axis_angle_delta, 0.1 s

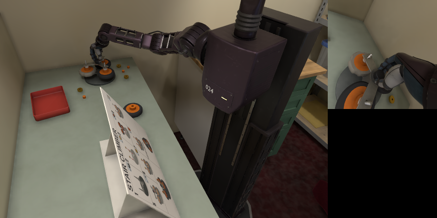R 209 -739 107, 0 1 -100, 20 -98 -1, 20, tips 12 23 104, 20 56 105, 5 55 105, -8 34 52, -17 33 47. Base. Camera 629 371 746, -47 -60 -65, -80 61 2

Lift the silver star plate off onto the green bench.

position: 0.0 0.1 1.8; gripper: 0.6; thumb: 0.3 2.1 -0.7; index: -0.2 -1.2 -0.4; middle: 0.0 -0.9 -0.3; ring: 0.0 0.0 -0.1; little: 0.0 0.0 -0.1
base: 0.0 0.0 0.0
